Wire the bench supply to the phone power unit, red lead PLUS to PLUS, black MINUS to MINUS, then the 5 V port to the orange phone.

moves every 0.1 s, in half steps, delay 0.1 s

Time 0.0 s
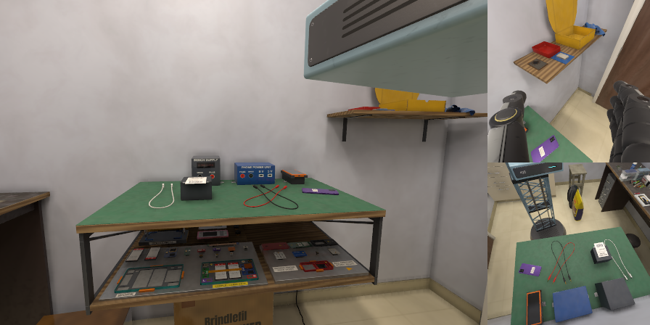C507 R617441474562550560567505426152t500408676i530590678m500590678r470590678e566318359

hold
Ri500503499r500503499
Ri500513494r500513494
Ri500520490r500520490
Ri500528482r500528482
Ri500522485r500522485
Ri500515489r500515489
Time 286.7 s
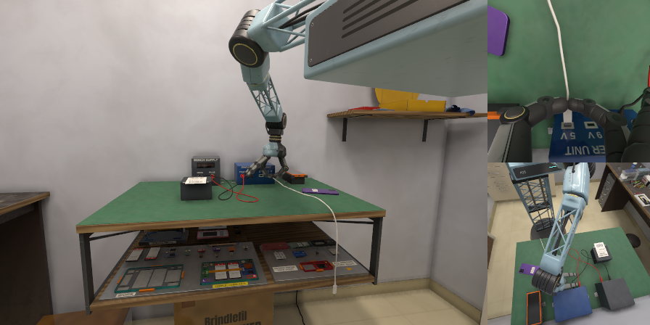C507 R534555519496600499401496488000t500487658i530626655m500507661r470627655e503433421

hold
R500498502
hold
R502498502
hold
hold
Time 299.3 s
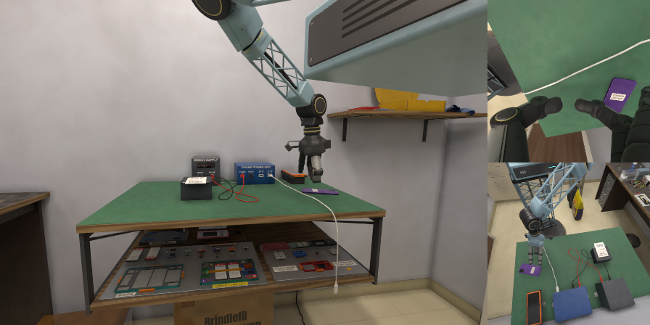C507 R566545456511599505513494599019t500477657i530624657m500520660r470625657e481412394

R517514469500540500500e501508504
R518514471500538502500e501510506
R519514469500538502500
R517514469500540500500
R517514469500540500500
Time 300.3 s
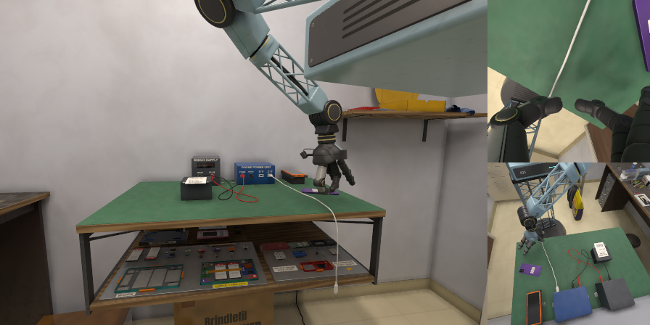C507 R575553439511599498576493565019t500477657i530624657m500520660r470625657e484415399

R506504491500510500500
R503502495500506500500
R502500498
hold
hold
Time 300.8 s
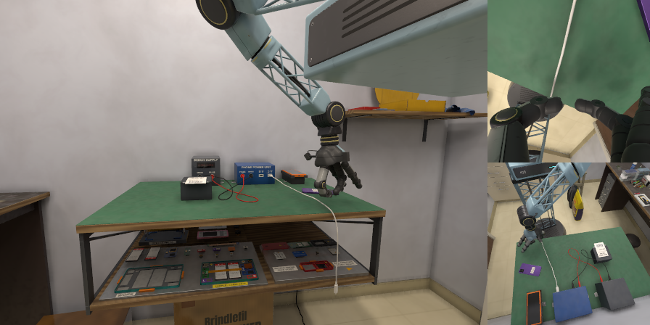C507 R576553437511599497580493559019t500477657i530624657m500520660r470625657e485415400

hold
hold
hold
R500500502
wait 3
R490508498500502500500
R480518498500504500500
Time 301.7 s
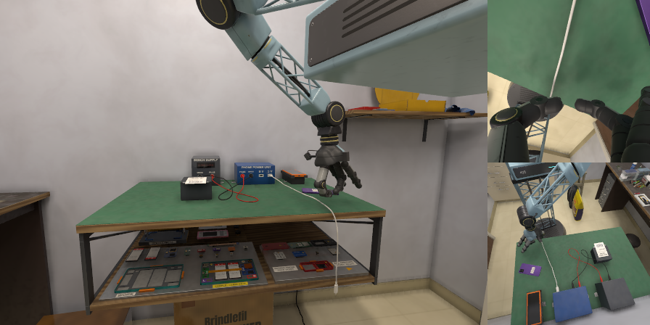C507 R576554438511599497581493559019t500477657i530624657m500520660r470625657e485415400

R468530497500508500500
R464536494500510500500e486520487
R470538496e491526492
R482534498500504500500e501512504
R492526500e510506512
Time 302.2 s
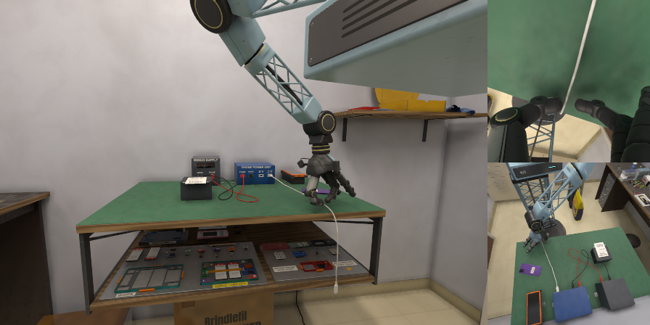C507 R569562437511599497584492554019t500477657i530624657m500520660r470625657e482419397

R498516500e508506510
R500510498e500506502
Rt500500501e500508500
R502504500
Rt500500502
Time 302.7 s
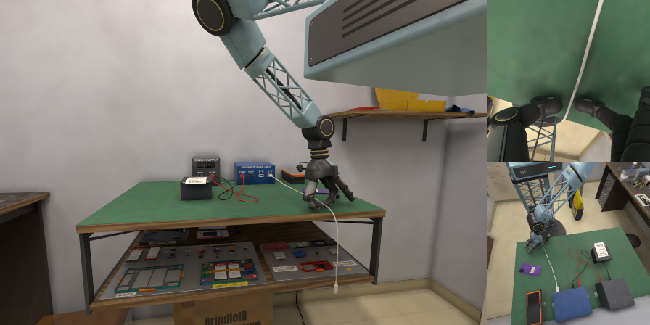C507 R568565437511599496584493553018t500478656i530624657m500520660r470625657e483420399

hold
Rt500500503
Rt500500502m500498500
Rt500504501m500495500
hold
Rm500495500
Rt500503501m500495500
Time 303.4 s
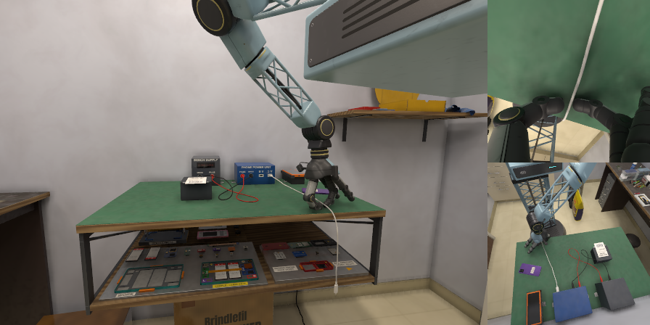C507 R568565437511599496584493553010t500482657i530624657m500516660r470625657e483420399

Rm500495500
Rt500503501m500495500
Rt500503501m500495500
Rt500503501m500495500
Rt500503501m500495500
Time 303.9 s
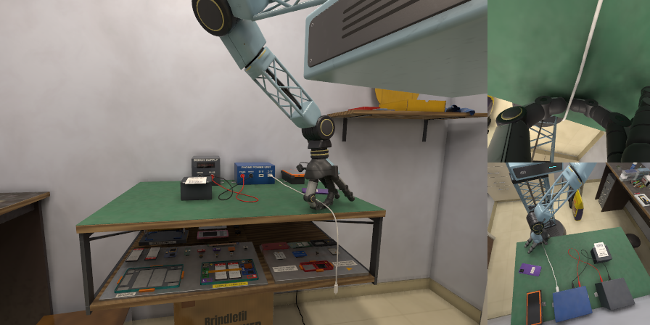C507 R568565437511599496584493553000t500485657i530624657m500508660r470625657e483420399

Rt500503501m500495500
Rt500504501m500495500
Rt500501500m500498499
Rt500503499i500497503m500494497r500496504
Rt500504498i500493506m500493496r500493506
Ri500493506r500493506
Ri500492506r500492506
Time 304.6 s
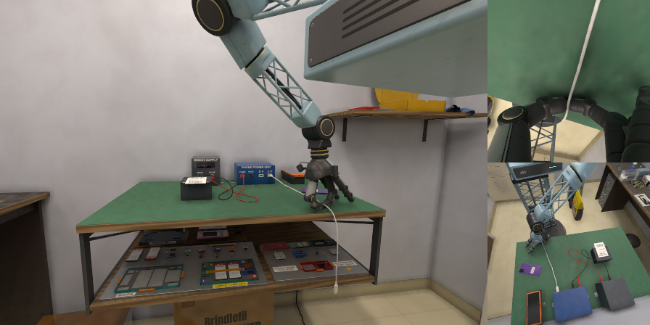C507 R568565437511599497584493553000t500486657i530619662m500507660r470619662e483420399

Ri500492506r500492506
Rt500503499i500492506r500492506
Ri500492505r500492505
R502496498500498500500i500492505r500492505
R503488497500496500500i500494504m500494497
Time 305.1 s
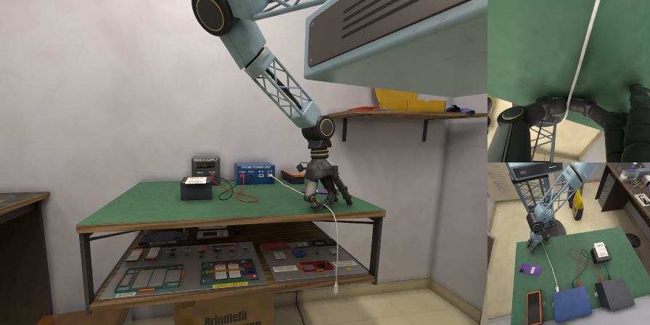C507 R568564437511599497584492553000t500486657i530610668m500507660r470607670e483420398

R503476495500494500500t500503499i500493504r500495503
R503470495498494500500
R503472495498494500500i500498501r500498501
R503480497i500498501
R503488497500498500500i500499500r500500499
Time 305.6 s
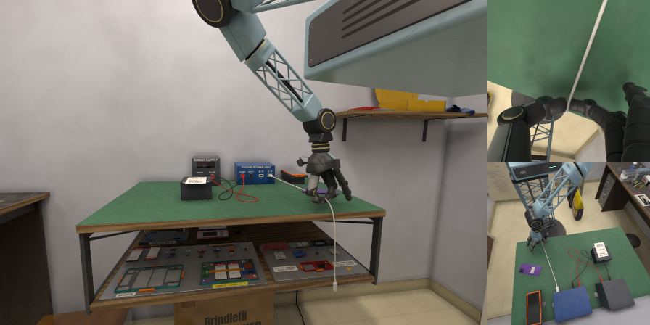C507 R569558436511599497582493557000t500486657i530604672m500507660r470603673e483414397

Ri500499500m500495497r500501499
Rt500502499i500501499r500502499
Ri500502499
hold
hold
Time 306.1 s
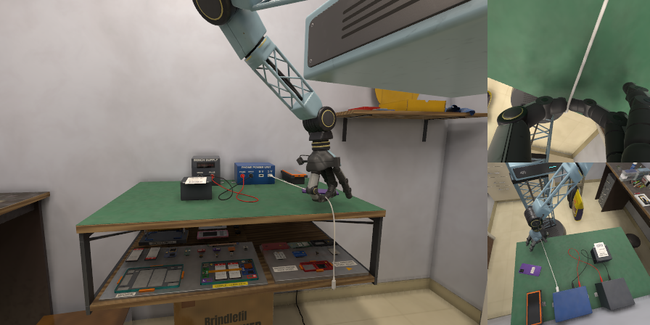C507 R569558436511599497581493558000t500486657i530604672m500507660r470604672e483414397

hold
hold
hold
Rr500501499
Ri500501500
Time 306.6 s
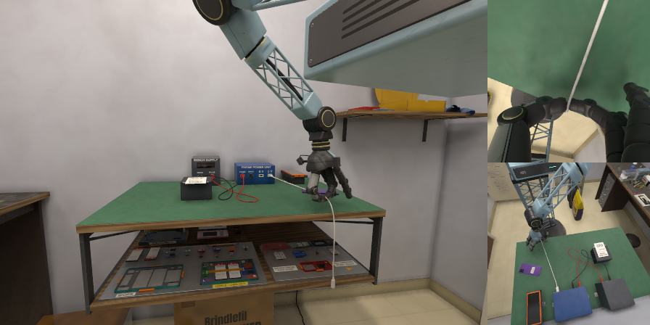C507 R569558436511599497581493558000t500486657i530605671m500507660r470604672e483414397

hold
hold
hold
hold
R500502500503502503500i500501499m500496498r500501499
R499506504509504506500t500499500i500508494m500501499r500508495
